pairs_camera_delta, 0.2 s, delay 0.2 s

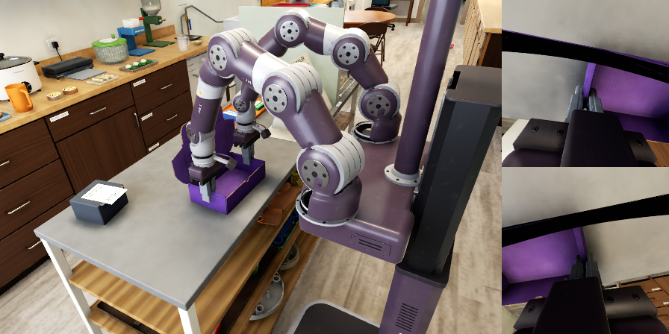R -8 -25 1195, 6 84 54, 53 -49 70, 8. L -130 90 1037, 4 85 52, 53 -46 71, 13. Base. Camera 673, -5 -84 -53

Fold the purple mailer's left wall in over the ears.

R: position x=+1 y=+0 z=+0 rotation rx=+0.4 ry=+0.1 rz=-0.2 grip=-8 | L: position x=+0 y=+10 z=+5 rotation rx=-0.7 ry=-0.1 rz=+0.2 grip=-4 | base forward=+0 left=+0 turn_left=+0.0
